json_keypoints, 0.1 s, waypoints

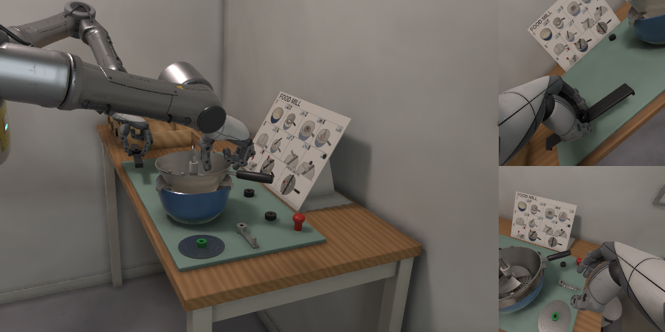R 550 -396 238, 0 43 -90, 100 -1 0, 45, tips 14 20 134, 26 81 135, 7 81 136, -11 43 71. L 480 188 88, 1 0 -100, -99 15 -1, 21, tips 15 -31 134, 25 -69 135, 7 -68 135, -11 -44 64. Base. Camera 220 -1248 560, 40 85 -34, 91 -41 4
{"right": {"points": [549.9, -447.3, 347.0, 517.6, -395.8, 238.5, 582.6, -396.5, 238.3], "thumb": [13.6, 20.2, 134.1], "index": [25.7, 81.5, 135.2], "middle": [7.2, 81.4, 135.6], "ring": [-10.9, 43.5, 71.0]}, "left": {"points": [479.0, 187.5, 208.3, 459.6, 191.0, 88.2, 499.9, 185.1, 88.4], "thumb": [15.4, -31.5, 133.9], "index": [25.4, -68.6, 135.3], "middle": [7.3, -68.2, 135.4], "ring": [-10.5, -43.9, 64.4]}, "base": [0.0, 0.0, 0.000]}

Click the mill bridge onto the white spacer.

{"right": {"points": [550.1, -448.7, 346.4, 517.6, -396.8, 238.2, 582.8, -397.9, 237.7], "thumb": [14.0, 19.9, 134.1], "ring": [-10.9, 43.7, 70.8]}, "left": {"points": [492.6, 132.7, 257.8, 480.3, 135.7, 137.7, 506.1, 130.9, 137.8], "thumb": [16.4, -45.1, 130.7], "index": [24.5, -61.6, 133.3], "middle": [6.9, -61.6, 133.1], "ring": [-10.5, -44.9, 61.4]}, "base": [0.0, 0.4, 0.000]}
